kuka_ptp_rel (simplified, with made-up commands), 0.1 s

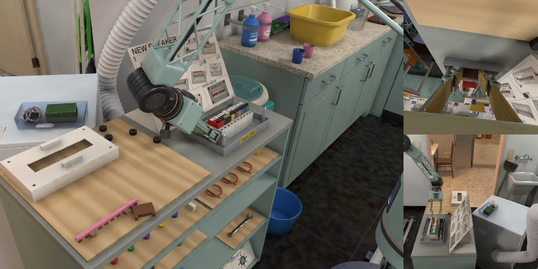R joints -39 54 96 -37 68 -25, 679 277 881, 0 -71 -70, 100 0 0, 50. Torso joints 125. Base. Camera 84 1038 1511, 52 -65 -55, -75 -66 6

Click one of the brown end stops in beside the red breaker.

PTP_REL {A1 0.11, A2 -0.12, A3 0.00, A4 0.27, A5 -0.09, A6 -0.29}
GRIP(61.7)
